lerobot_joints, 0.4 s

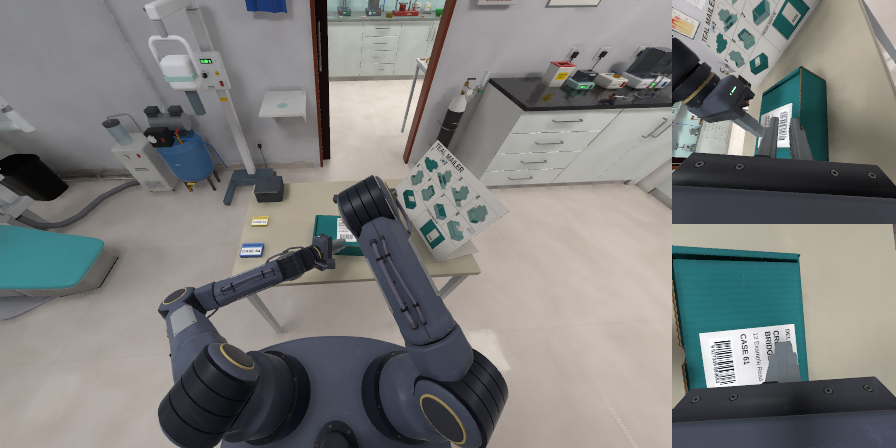R joints -35 73 -50 77 -110 -43 54, 623 -40 89, 28 32 -91, 96 -5 28, 0. L joints 55 105 68 119 -154 39 -31, 494 -20 113, 61 -67 -41, -54 2 -84, 13. Torso joints 584. Base. Head 0 52. Camera 48 1 791, 62 0 -78, 0 -100 0
{"right_j1.pos": -35.5, "right_j2.pos": 73.4, "right_j3.pos": -49.7, "right_j4.pos": 77.0, "right_j5.pos": -110.0, "right_j6.pos": -42.6, "right_j7.pos": 54.4, "right_grip.pos": 0, "left_j1.pos": 54.5, "left_j2.pos": 105.4, "left_j3.pos": 68.4, "left_j4.pos": 119.0, "left_j5.pos": -154.1, "left_j6.pos": 39.1, "left_j7.pos": -31.1, "left_grip.pos": 12, "t1.pos": 583.9, "forward.pos": 0.0, "left.pos": 0.0, "turn_left.pos": 0.0, "pan.pos": -0.1, "tilt.pos": 51.6}

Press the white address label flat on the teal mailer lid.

{"right_j1.pos": -38.3, "right_j2.pos": 70.0, "right_j3.pos": -49.0, "right_j4.pos": 84.3, "right_j5.pos": -108.7, "right_j6.pos": -40.3, "right_j7.pos": 51.0, "right_grip.pos": 0, "left_j1.pos": 63.9, "left_j2.pos": 92.7, "left_j3.pos": 70.9, "left_j4.pos": 126.9, "left_j5.pos": -142.5, "left_j6.pos": 33.9, "left_j7.pos": -33.8, "left_grip.pos": 12, "t1.pos": 584.1, "forward.pos": 0.1, "left.pos": 0.1, "turn_left.pos": 0.0, "pan.pos": 0.0, "tilt.pos": 51.6}
